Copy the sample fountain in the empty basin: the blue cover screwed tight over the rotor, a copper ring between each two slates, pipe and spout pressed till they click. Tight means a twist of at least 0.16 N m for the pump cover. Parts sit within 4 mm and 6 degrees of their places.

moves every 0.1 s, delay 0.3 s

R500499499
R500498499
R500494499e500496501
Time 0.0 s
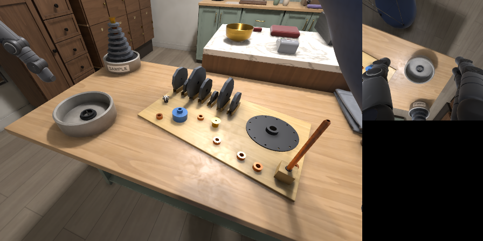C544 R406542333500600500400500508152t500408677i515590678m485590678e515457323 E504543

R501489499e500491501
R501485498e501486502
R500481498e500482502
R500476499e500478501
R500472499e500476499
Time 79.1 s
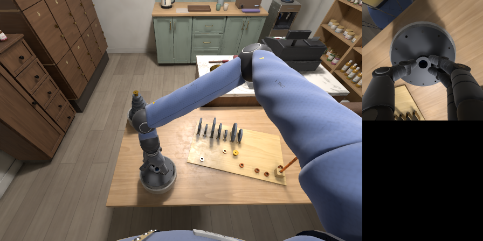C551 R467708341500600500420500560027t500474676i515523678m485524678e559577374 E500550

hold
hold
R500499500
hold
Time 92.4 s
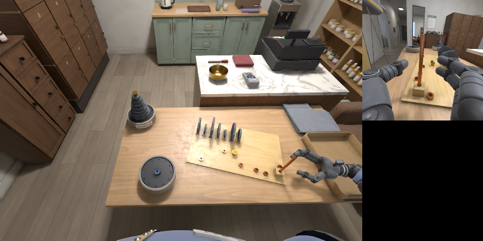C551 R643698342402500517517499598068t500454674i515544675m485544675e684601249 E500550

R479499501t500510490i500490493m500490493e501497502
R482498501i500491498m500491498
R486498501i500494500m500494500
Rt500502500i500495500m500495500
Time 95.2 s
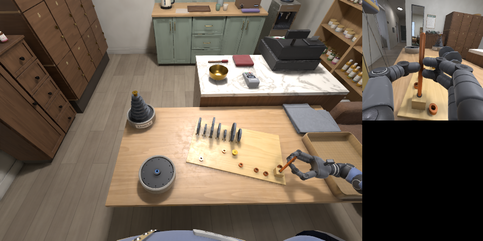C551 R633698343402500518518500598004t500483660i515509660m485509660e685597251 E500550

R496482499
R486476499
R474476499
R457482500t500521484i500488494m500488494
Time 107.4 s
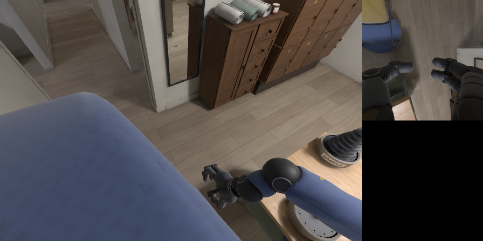C553 R527688306470591530479463591040t500468658i515530660m485530660e646614225 E562552

B457552500
B459549500
B461546499
B465542499
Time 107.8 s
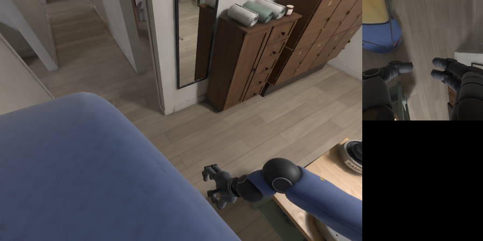C553 R528688306470591530479463591040t500468658i515530660m485530660e650614224 E562552

B468538500
B472534500
B476529499
B480524499
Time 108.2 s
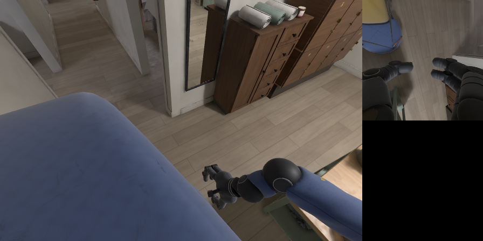C553 R528688306470591530479463591040t500468658i515530660m485530660e647614225 E562552

B484519500
B489513500
B494507500
hold
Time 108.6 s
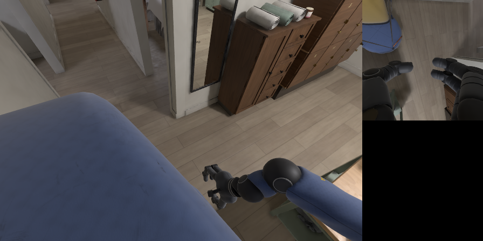C553 R528688306470591530479463591040t500468658i515530660m485530660e647614225 E562552

hold
hold
hold
hold
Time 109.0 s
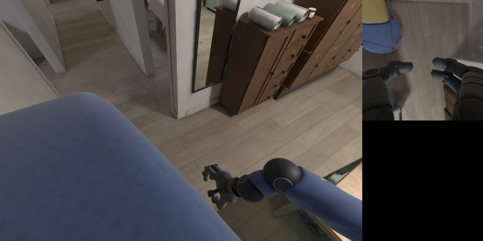C553 R528688306470591530479463591040t500468658i515530660m485530660e646614225 E562552

hold
hold
hold
hold
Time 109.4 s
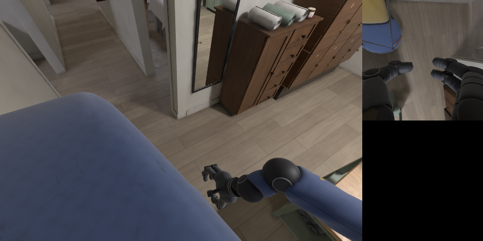C553 R527688306470591530479463591040t500468658i515530660m485530660e646614226 E562552

R499501500
R498504501e501505497
R498508501e501509498
R498511500e501512498
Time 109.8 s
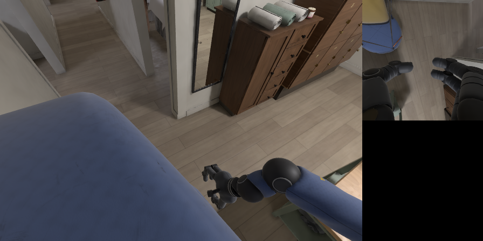C553 R527688306470591530479463591040t500468658i515530660m485530660e646614225 E562552

R499514500e502515497
R499518500e501519497
R499522500e501522496
R498524501e500524495
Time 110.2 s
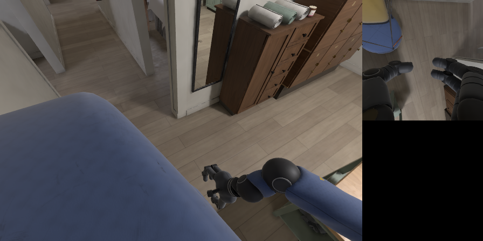C553 R527688306470591530479463591040t500468658i515530660m485530660e646614225 E562552

R498525501e500525495
R499524500e500525495
R499522500e501522496
R499520500e501520497
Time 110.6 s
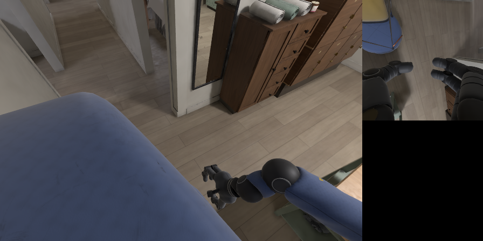C553 R527689306470591530479463591040t500468658i515530660m485530660e646614225 E562552

R499520501e501521497
R499521500e501522497
R499521500e501522497
R499520500e501521498
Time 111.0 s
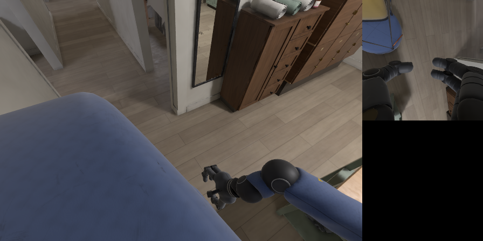C553 R527690306470591530479463591040t500468658i515530660m485530660e646615225 E562552

R499521501e501521498
R498522501e501522497
R498521500e501522497
R499520500e501521497
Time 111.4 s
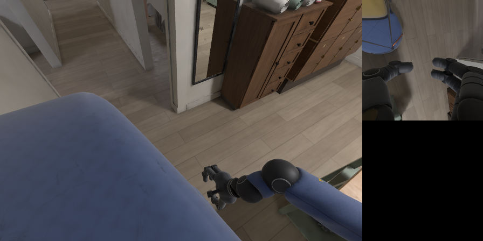C553 R528689306470591530479463591040t500468658i515530660m485530660e646615225 E562552

R499519500e501521497
R499519500e501520497
R499519500e501520498
R499521501e501522497
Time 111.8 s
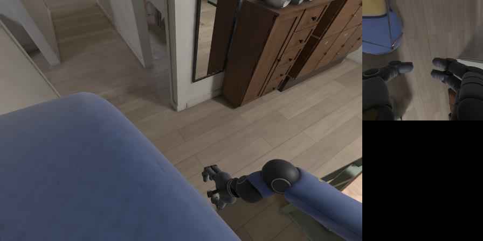C553 R527689306470591530479463591040t500468658i515530660m485530660e646615225 E562552

R499521501e501522498
R499522501e501522498
R499523500e501523497
R498522500e500523497
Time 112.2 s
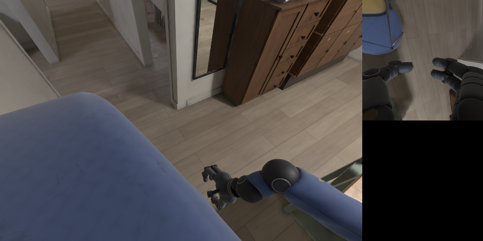C553 R528689306470591530479463591040t500468658i515530660m485530660e646615225 E562552

R499520500e501522497
R499520500e501521498
R499521500e501522498
R499522501e501522497
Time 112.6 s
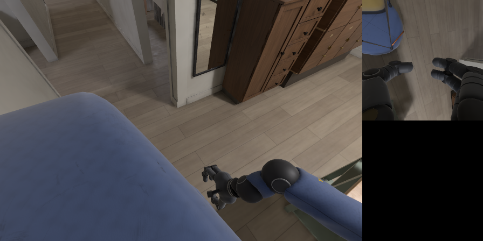C553 R528689306470591530479463591040t500468658i515530660m485530660e646614225 E562552

R499521501e501522497
R499521500e501522497
R499521500e501522498
R499521500e501522498
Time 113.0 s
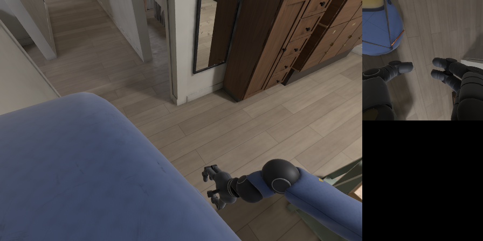C553 R528689306470591530479463591040t500468658i515530660m485530660e646615225 E562552

R499522500e501523498
R499522500e501523497
R499521501e501522498
R499518501e501520499
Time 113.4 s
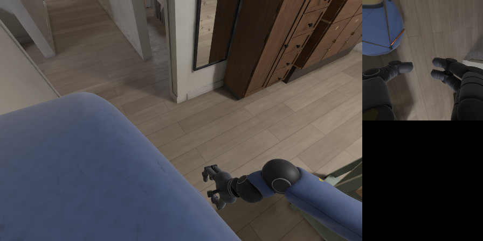C553 R528689306470591530479463591040t500468658i515530660m485530660e646615225 E562552

R499515500e502517501
R499510500e502512500
R499507500e501508498
hold
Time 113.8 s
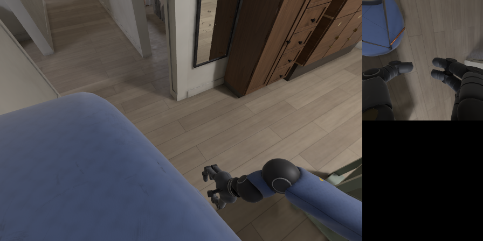C553 R528688306470591530479463591040t500468658i515530660m485530660e646614225 E562552

hold
hold
hold
R495506500500497498500t500496501i500506502m500506502
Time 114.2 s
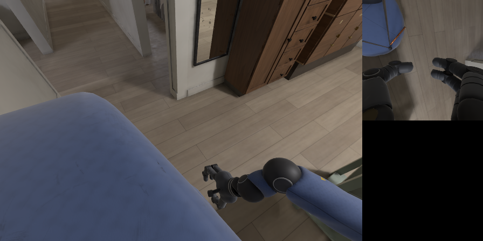C553 R528688306470591530479463591040t500468658i515530660m485530660e646614225 E562552

R490513500501493496500t500492508i500514515m500514515
R484522501501487493500t500482518i500518517m500518517
R480529500501483491500t500484516
R477533500501481490500i500507505m500507505
R476535500501480490500t500496503
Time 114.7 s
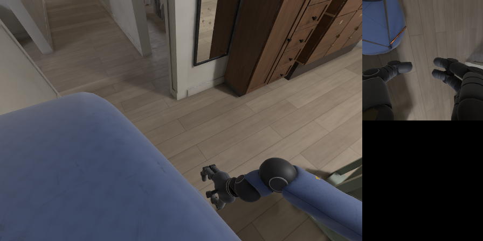C553 R524693306472592528468464588062t500459667i515544673m485544673e643616230 E562552

R476536500500479489500t500499500e474510537
R476535500500479490500e472508537
R476535500500479490500
R475536499499479491500
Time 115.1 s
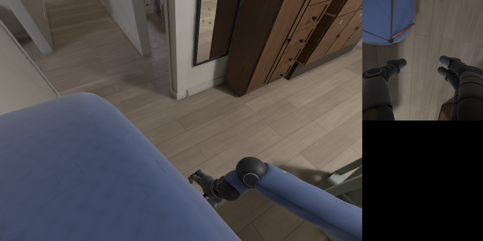C553 R515708306478595521439470573081t500448677i515551678m485551678e633622244 E562552

R475536499499479491500
R476536500498478492500
R475535500498478492500
R476535500498478492500e463508531
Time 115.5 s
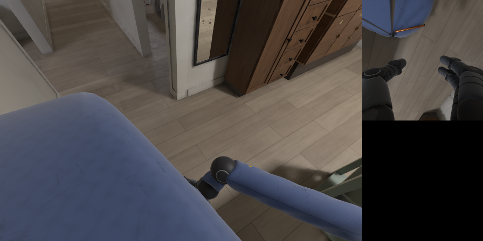C553 R506721306484598515419478554080t500448677i515551678m485551678e620627258 E562552

R475535500498479493500e462508529
R476537500497479494500
R478538499497480494500e462522510
R480539498497482495500e465533495
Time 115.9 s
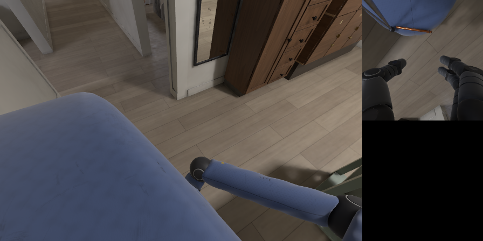C553 R497737305491599508404490525080t500448677i515551678m485551678e605631271 E562552

R483539496498486496500e470541482
R486537495498489497500e474544473
R489536494499493498500e478540470
R492535493500495499500e483534470
